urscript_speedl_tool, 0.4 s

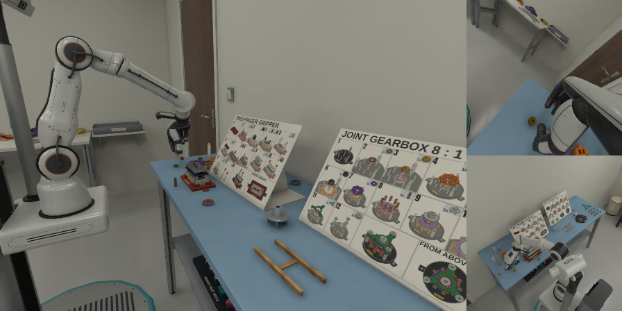R -289 315 1199, 1 100 0, -46 1 89, 25, tips 23 33 156, 24 97 156, 9 62 105, -14 57 93, -30 55 84. Base. Camera 387, 0 26 96, 100 1 0

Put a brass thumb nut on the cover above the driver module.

speedl(in_tool([0.000, 0.005, 0.015, 0.01, 0.00, -0.03]), a=5)
rq_move(211)
set_thumb([0.003, 0.006, -0.004])
set_index([0.000, 0.003, 0.001])
set_middle([-0.001, -0.001, 0.002])
set_ring([0.000, -0.001, 0.000])
set_little([-0.001, 0.000, 0.003])
set_base([0.000, 0.000, 0.000])
